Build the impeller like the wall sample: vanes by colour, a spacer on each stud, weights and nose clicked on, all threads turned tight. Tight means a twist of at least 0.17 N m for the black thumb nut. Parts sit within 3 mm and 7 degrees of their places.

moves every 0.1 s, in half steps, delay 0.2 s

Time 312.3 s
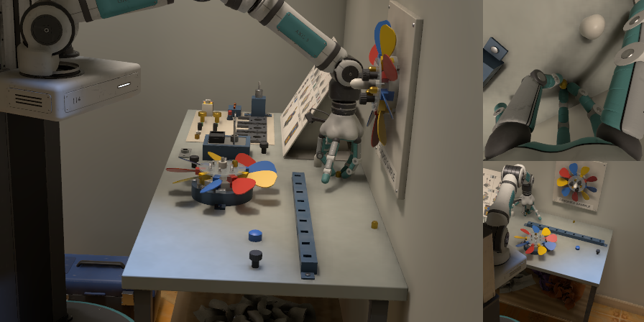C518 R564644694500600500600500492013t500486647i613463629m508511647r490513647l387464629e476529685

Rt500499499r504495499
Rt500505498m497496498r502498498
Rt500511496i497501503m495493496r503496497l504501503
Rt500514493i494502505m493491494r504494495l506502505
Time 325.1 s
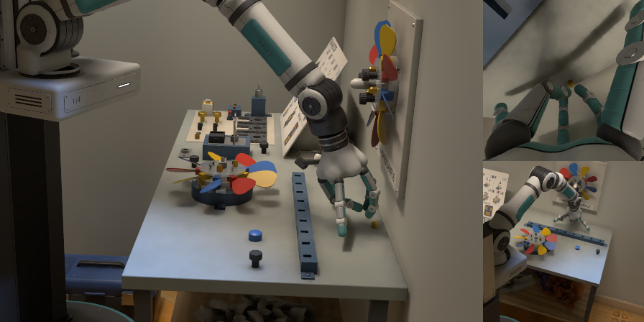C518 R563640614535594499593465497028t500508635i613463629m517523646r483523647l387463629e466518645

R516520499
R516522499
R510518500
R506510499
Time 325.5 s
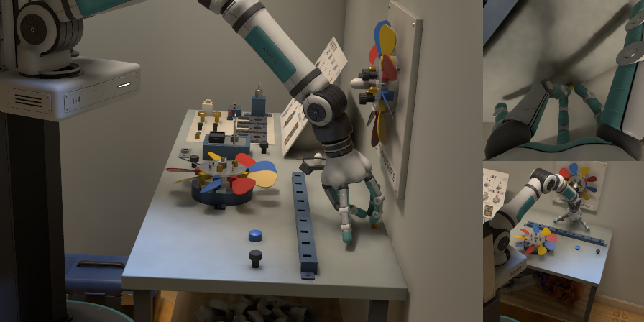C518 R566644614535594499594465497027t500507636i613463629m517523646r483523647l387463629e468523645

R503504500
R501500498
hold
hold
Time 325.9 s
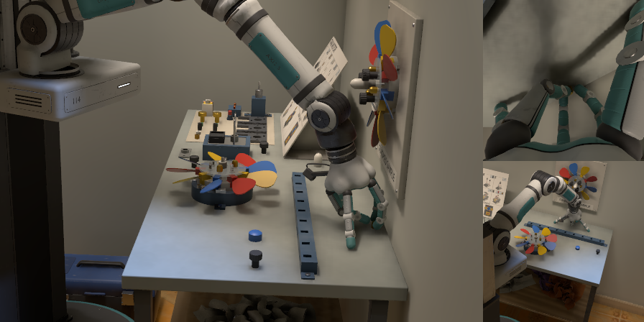C518 R567646615535594499593465497027t500507636i613463629m517523646r483523647l387463629e469525645

Rm498498500r502498500
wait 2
Rm499498500r501498500
Rm499498500r501498500
Rm499498500r501498500
Rm498498500r502498500
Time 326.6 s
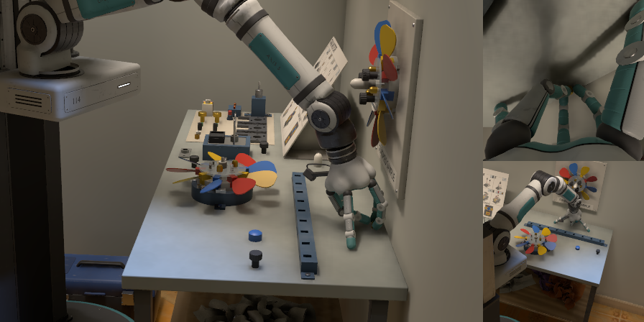C518 R567646614535594499593465498023t500507636i613463629m515521647r485521647l387463629e469525645

Rm498498500r502498500
Rm498498500r502498500
Rm498498500r502498500
Rr502498500
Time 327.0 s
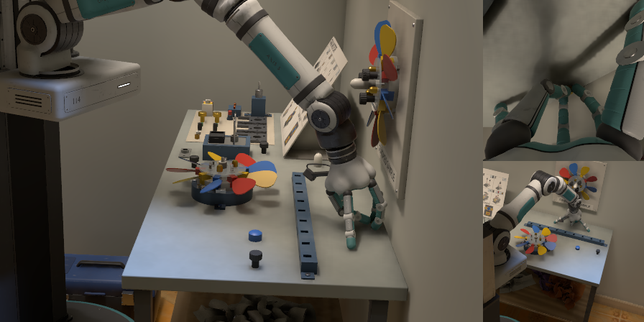C518 R567646614535594499593465498020t500507636i613463629m514518647r486518647l387463629e469525645

Rm497498500
Rm497499500r503498500
R494496498
R490490500m496499500r505497499
R487482500
R483474500
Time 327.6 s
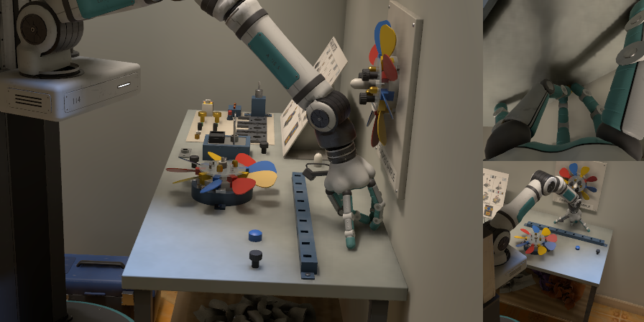C518 R566645614535594499594465497018t500507636i613463629m513517648r487517648l387463629e469524645

R480472500
R477470501
R468466509499494502500
R453456520498484503500
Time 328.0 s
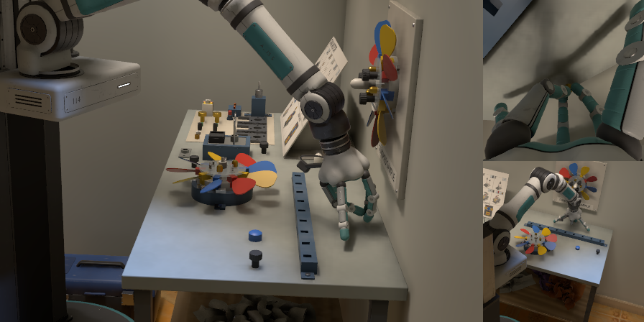C518 R563640615535593499593465497017t500507636i613463629m513517649r488515648l387463629e466518645

R424440538498470506500
R398430551498456509500
R383440558498448509500
R384462559498442509500
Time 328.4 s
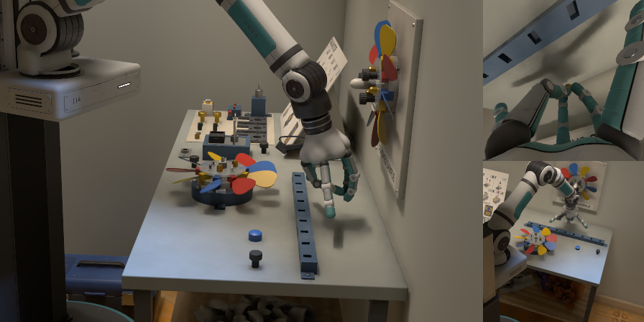C518 R544627624531595506592469523017t500507636i613463629m513517649r488515648l387463629e456502649

R403482550500440507500
R431494539502440507500
R469500522505440504500
R505500506504440501500
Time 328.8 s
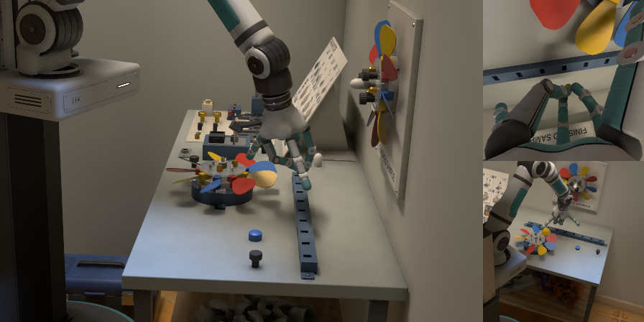C518 R527623633523596515578473556017t500507636i613463629m513517649r488515648l387463629e446491652

R542500491506440499500
R566498482507442498500
R575498476508446496500
R573500475506450495500
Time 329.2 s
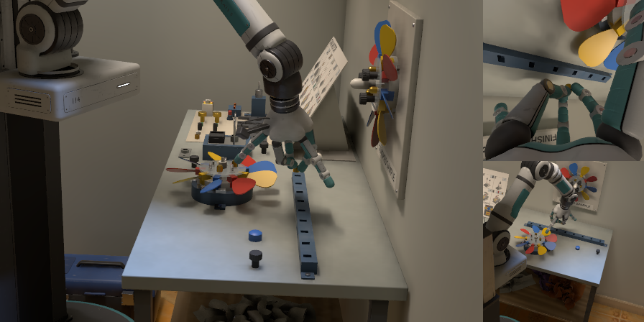C518 R534623633513595527546469583017t500507636i613463629m513517649r488515648l387463629e453499648

R557514480506464495500
R538530486505480496500
R519554491502492497500
R504574498500498497500
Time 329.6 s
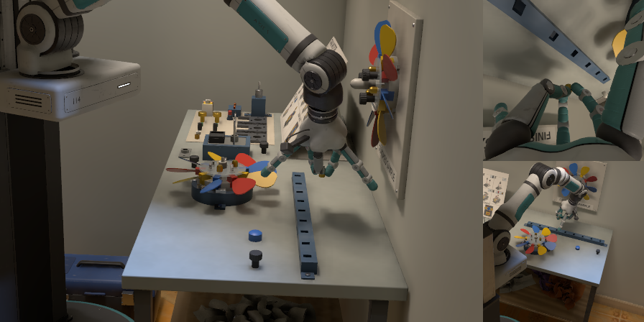C518 R547627629507593535521465591017t500507636i613463629m513517649r488515648l387463629e463515643

R497576500
R497562500
R498542499
R498524499
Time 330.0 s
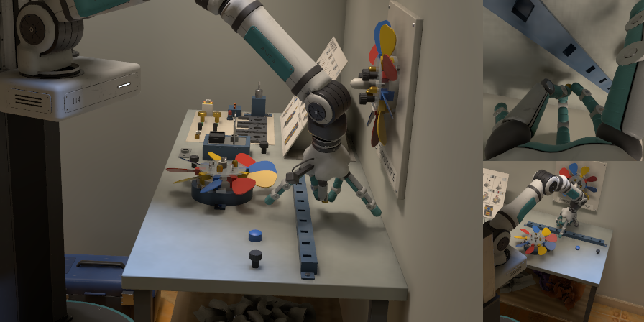C518 R548642629507593535519464591017t500507636i613463629m513517649r488515648l387463629e467524641

R498510499
hold
Rm497497498
Rm496497498r503499499
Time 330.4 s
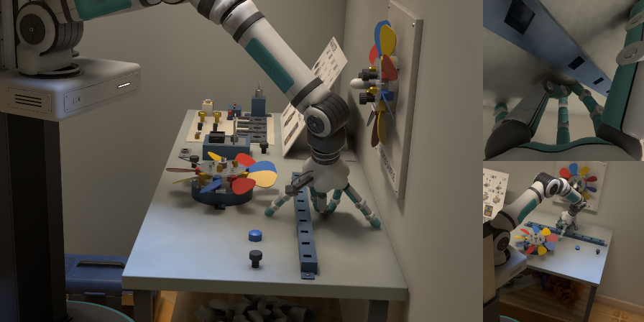C518 R548646629508593535519464591017t500507636i613463629m514517649r488515648l387463629e468526641

Rm501503500r498502500
Rm500503500
Rm500504500
Rm500504500r498502500
Rm501504500
Rm502503500r498503500
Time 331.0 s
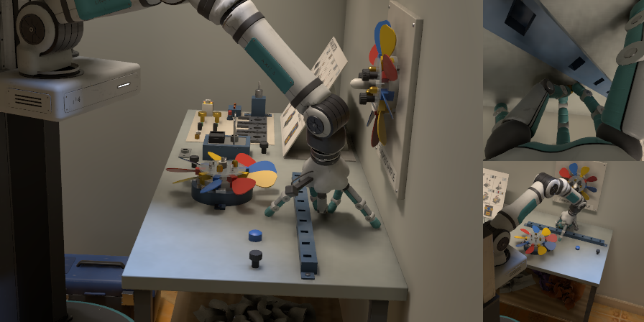C518 R548646629508593535519464591020t500507636i613463629m515520649r487516647l387463629e468527641

Rm501500501r498503501
Rm501498501r497505502
Rr497505502
Rm500497500
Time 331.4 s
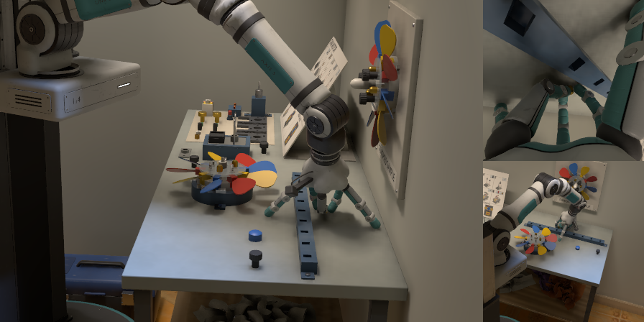C518 R548646629507593535519464591024t500507636i613463629m516523649r485519647l387463629e468526641

Rm500495499r500499500
Rm500494498
hold
hold
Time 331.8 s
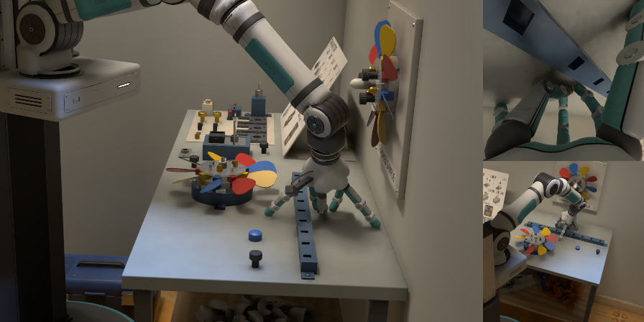C518 R548646629507593535519464591024t500507636i613463629m516520649r484521649l387463629e468526641

R497494500m500498499
R497490500m499500500
R498482499m500503500r500500499
R498476499r499502500
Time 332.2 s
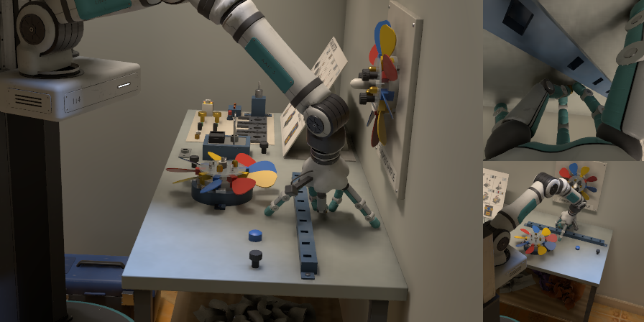C518 R548645629507593535519464591022t500507636i613463629m516518648r484521649l387463629e468526641

R498476499m500503500r499503500
R498480499m501503500r499503500
R497488500
Rm501502499
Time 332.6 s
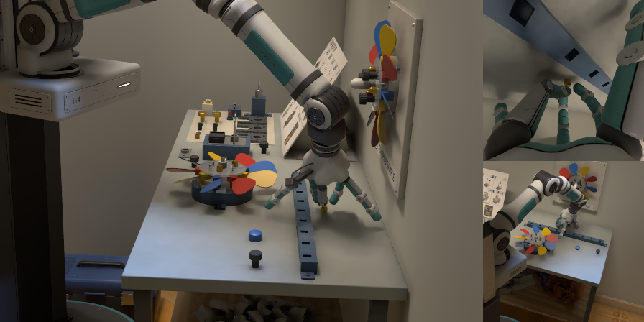C518 R548641629507593535519464591026t500507636i613463629m516521648r483523648l387463629e467523642

Rr500501499
Rr500500499
R498496499t500486507m495493500r506492499
R498480499t500470511m497496500r504495500
R496458499t500469509m500500499r500499499
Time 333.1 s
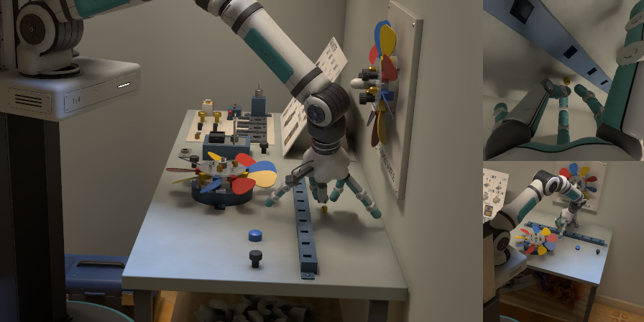C518 R548640629507593535519464591027t500507636i613463629m517523647r483523647l387463629e467523642

R489430504t500477504m504505499r496505499
R480412510
R463406520494500501500m502503500
R446412530488502503500
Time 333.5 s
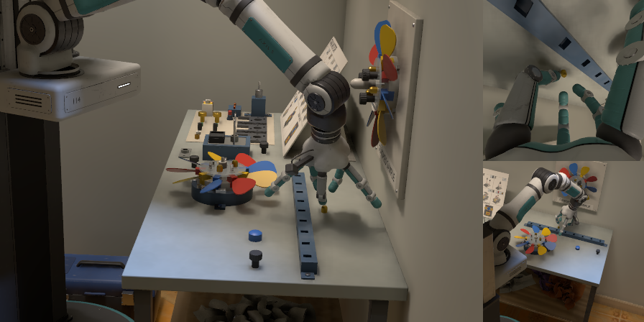C518 R546630630508593535520465591038t500473647i613463629m516522646r484522646l387463629e462513644

R439432535476504505500
R442458534467506508500
R457480528461506509500
R473494517461506509500
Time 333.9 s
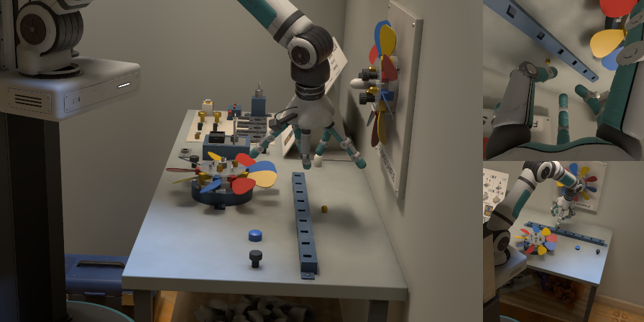C518 R535614635506597522522477595044t500470647i613463629m517524646r482524646l387463629e451494654

R486500509471506506500
R498504503482504504500
R519524494
R538550489497500500500
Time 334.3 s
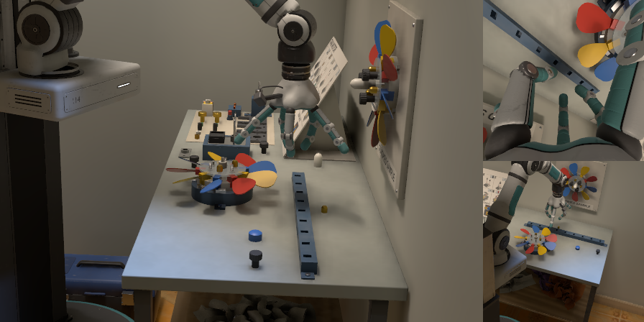C518 R530613638502600497527502596044t500470647i613463629m517524646r482524646l387463629e449491661

R552574486
R558580486
R552572486
R541556488
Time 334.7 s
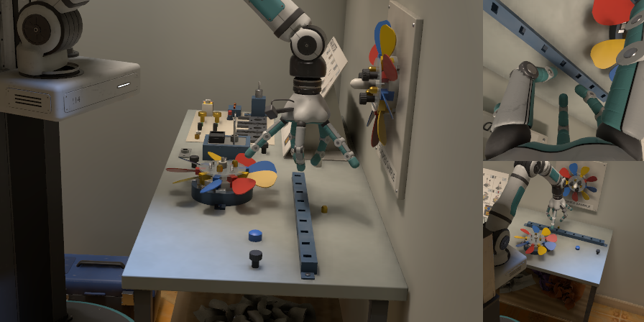C518 R540625636501600495527505596044t500470647i613463629m517524646r482524646l387463629e461504659

R526536492
R514520495
R506508499
hold
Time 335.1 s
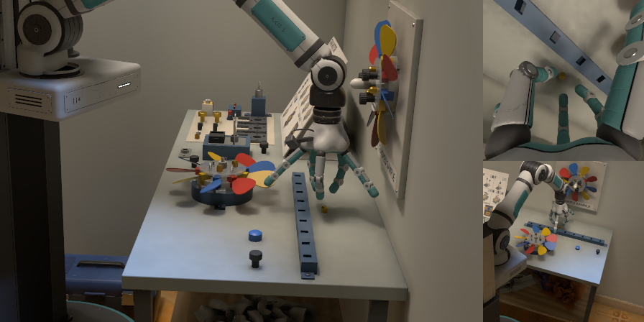C518 R548636634501600495527505596044t500470647i613463629m517524646r482524646l387463629e467513657

hold
hold
hold
R497502498504500495500t500502500m499499500r501499500
R497510498506500492500t500505500m497496500r503496500
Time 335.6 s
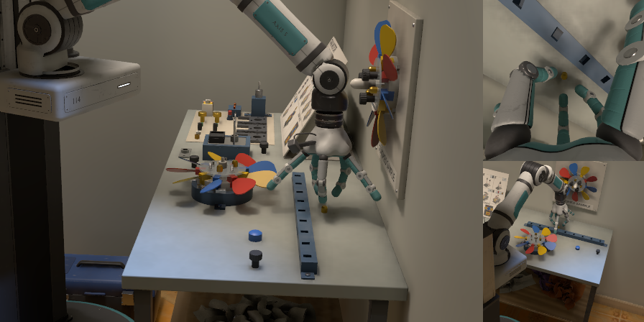C518 R549637634502600495528505596044t500470647i613463629m517524646r482524646l387463629e468514657

R497520498t500505500
R497526500t500505500m497496500r503496500
R497526500t500505500m497496500r503496500
R497520500t500505500m497496500r503496500
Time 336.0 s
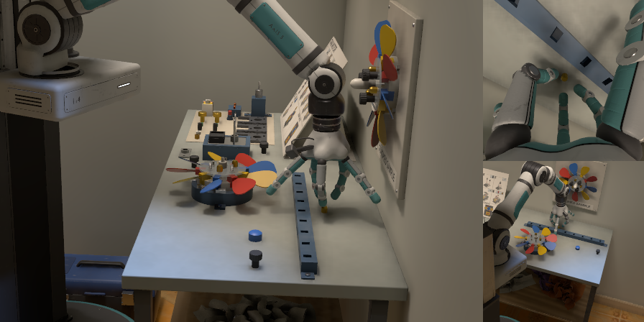C518 R548640634505600498528501596035t500475647i613463629m515521647r485521647l387463629e468515656

R498510499t500505500m497496500r503496500
R498502499t500505500m497496500r503496500
Rt500505500m497496500r503496500
Rt500505500m497496500r503496500
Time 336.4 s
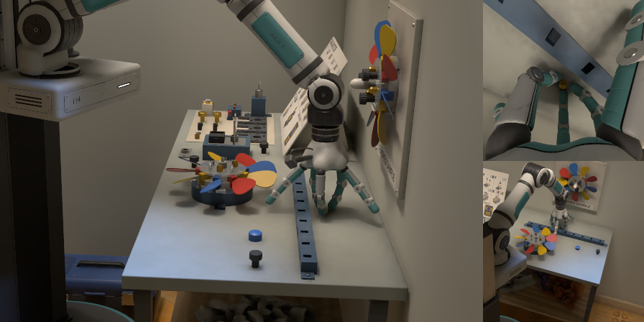C518 R549644634505600497528501596024t500481647i613463629m512516647r488516647l387463629e469517656

Rt500505500m497496500r503496500
Rt500505500m497496500r503495500
Rt500505500m497496500r504495500
R498498499t500503498m498498498r502497498
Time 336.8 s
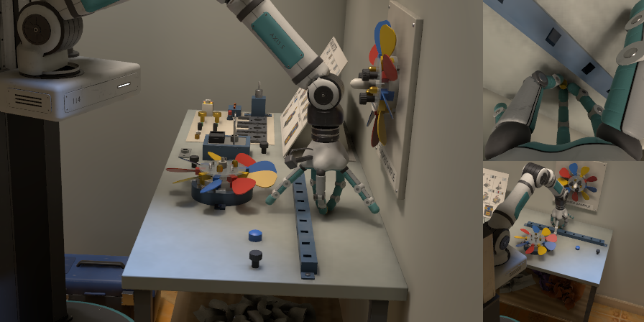C518 R548644634505600498528501596012t500487647i613463629m508511647r491512647l387463629e469517656

Rt500507495i496501504m496495496r504495495l504501503
Rt500512492i494502505m494492494r506492493l506502505
Rt500512492i494502505m494492494r507491493l506502505
Ri494502505l506502505
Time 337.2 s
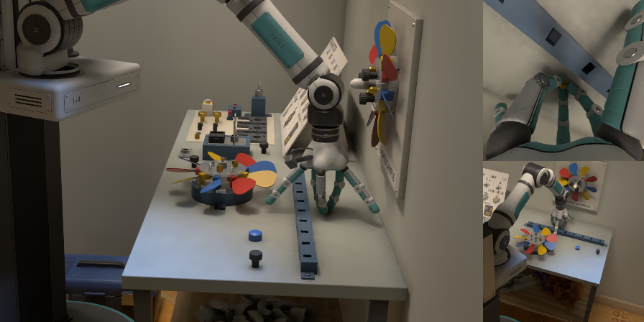C518 R549644634505600498528501596009t500489646i610464632m508510647r492511647l391464632e469517656

Rt500511494i494502505m494492494l506502505
Ri494502505l506502504
R498488499i494502504l506502504
R498472499i494502504l506502504
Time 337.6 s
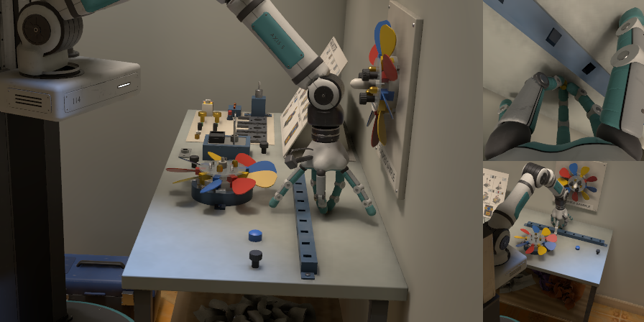C518 R549644634505600497528501596009t500489646i604466637m508510646r492511646l397466637e469517656

R493450500500494500500t500511493l507502504
R484426498502486501500i495502503l507502504
R466414499502472501500i496501502l507502504
R440414503500456500500
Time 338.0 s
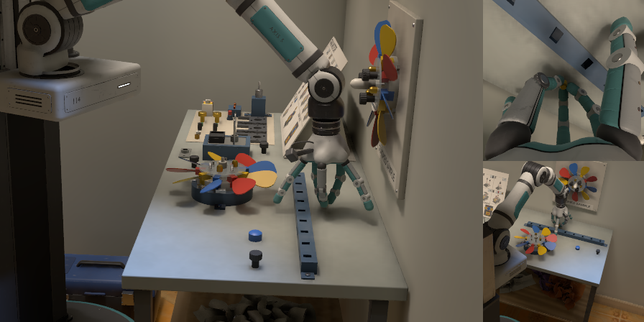C518 R548637634505600498524501597009t500489646i597468641m508510646r492511646l404469642e465510656

R410430513500456500500i497501501l504501502
R383452523500466500500
R368474534500480500500i497501501
R364488539502492501500i497501501
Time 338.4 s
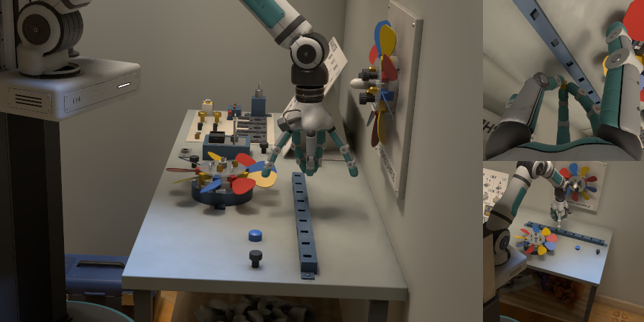C518 R530620637506600499494501600009t500489646i592470644m508510646r492511646l411471645e450492659

R375496544
R393500547
R412500549
R426500550
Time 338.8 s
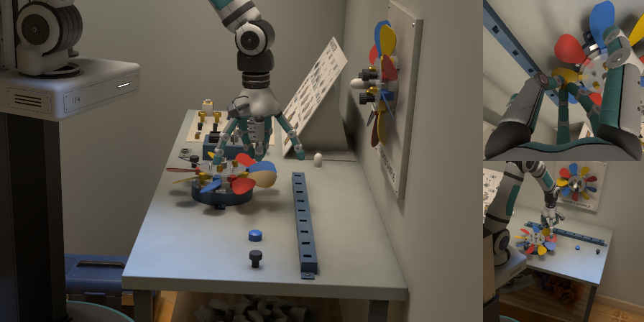C518 R506618645506600500490501599009t500489646i589471645m508510646r492511646l411471645e434480664

R439500549
R451498546
R464504535
R478518523
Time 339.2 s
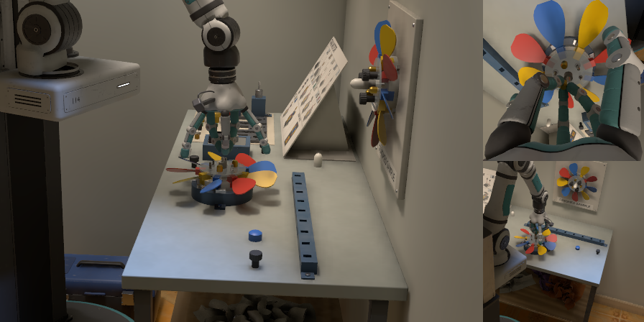C518 R491619655506600500490501600009t500489646i589471645m508510646r492511646l411471645e425476669

R489526512
R496524502
R497516500
hold
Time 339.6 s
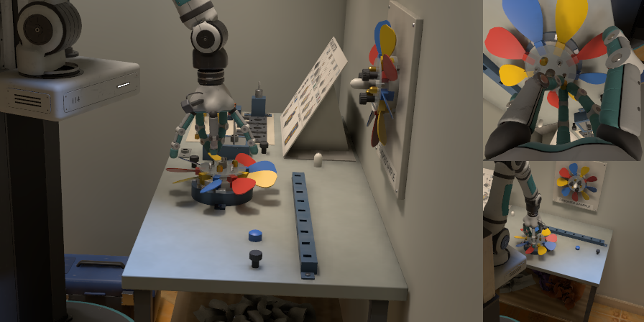C518 R487623660505600500490501600009t500489646i589471645m508510646r492511646l411471645e427477670

hold
hold
hold
R497500498499500502500
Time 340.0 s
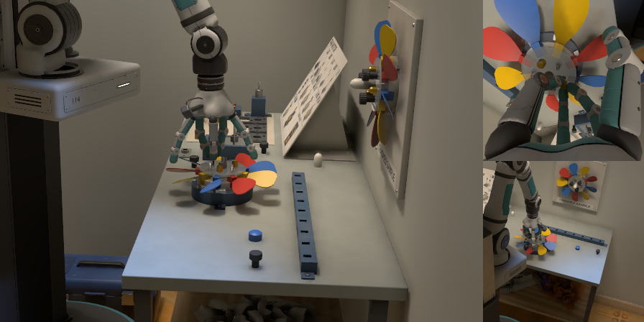C518 R487624660505600500490500600009t500489646i589471645m508510646r492511646l411471645e428477669

R497502498
R498506499
R498506499
R498506499
R498506499
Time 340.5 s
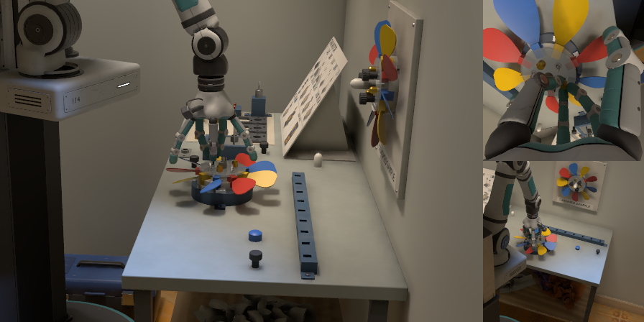C518 R487626660504600500490501600009t500489646i589471645m508510646r492511646l411471645e429477669

R498504499
R498502499
hold
hold
